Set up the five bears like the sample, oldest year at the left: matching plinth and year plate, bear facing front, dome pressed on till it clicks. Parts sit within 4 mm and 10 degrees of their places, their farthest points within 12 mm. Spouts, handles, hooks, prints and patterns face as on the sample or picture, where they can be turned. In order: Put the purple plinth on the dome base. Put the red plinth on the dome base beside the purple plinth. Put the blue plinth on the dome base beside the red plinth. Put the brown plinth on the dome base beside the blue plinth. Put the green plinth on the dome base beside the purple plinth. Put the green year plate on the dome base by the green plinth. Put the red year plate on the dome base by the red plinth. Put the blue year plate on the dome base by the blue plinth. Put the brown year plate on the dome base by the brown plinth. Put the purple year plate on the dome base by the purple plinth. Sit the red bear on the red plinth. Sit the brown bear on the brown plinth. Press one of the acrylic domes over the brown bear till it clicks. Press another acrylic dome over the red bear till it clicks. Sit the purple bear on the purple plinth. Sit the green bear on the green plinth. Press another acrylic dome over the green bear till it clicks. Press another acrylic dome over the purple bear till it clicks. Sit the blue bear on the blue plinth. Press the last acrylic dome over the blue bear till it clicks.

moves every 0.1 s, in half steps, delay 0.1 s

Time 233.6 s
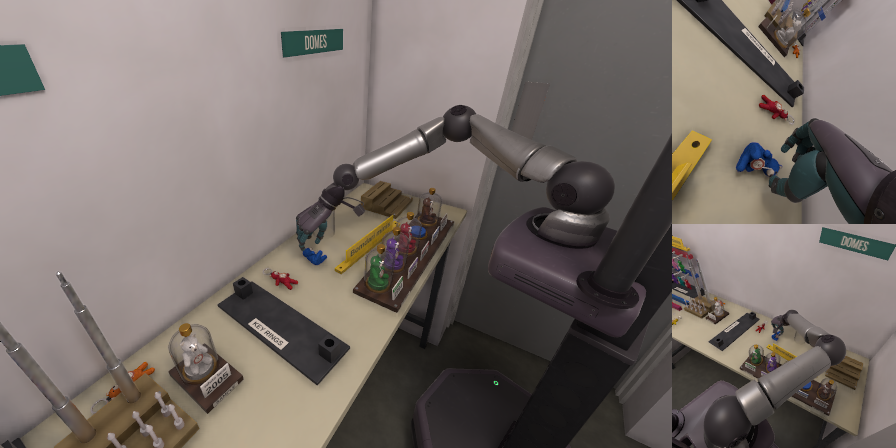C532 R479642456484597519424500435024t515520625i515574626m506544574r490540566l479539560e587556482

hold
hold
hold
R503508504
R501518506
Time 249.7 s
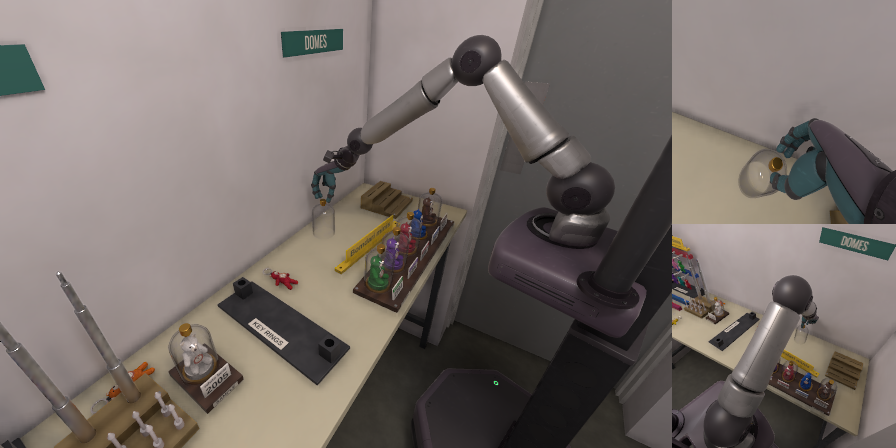C532 R489620493491599490426500568030t515524625i523569626m506569626r490540566l478539560e576514447

hold
hold
hold
R502500500
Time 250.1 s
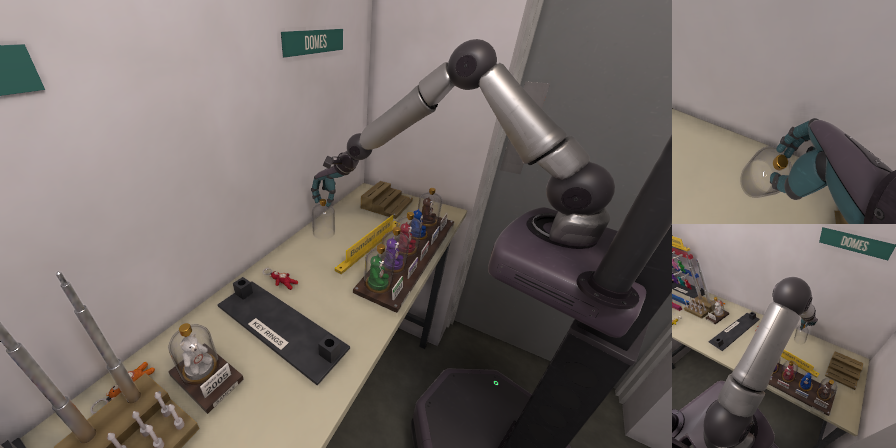C532 R489624493491599490426500568030t515524625i523569626m506569626r490540566l478539560e575515447

hold
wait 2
R502498500498502500500t500507500i500494500m500494500
hold
Ri500493500m500494500
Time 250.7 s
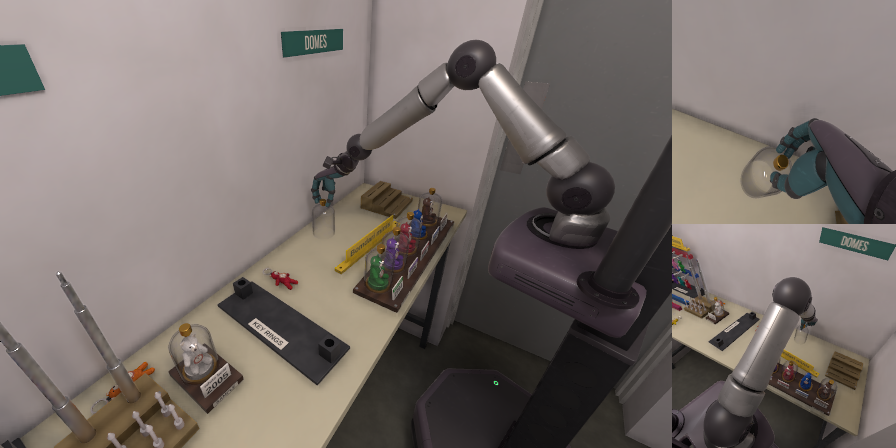C532 R489624493491599490427500568024t515527625i523567626m506566626r490540566l478539560e574516447

R504498499t500506499i500493499m500494499
Rt500501500i500493500m500494500
Rt500502499i500498499m500499499
Rt500506498i500498499m500498499r500500498l501500498
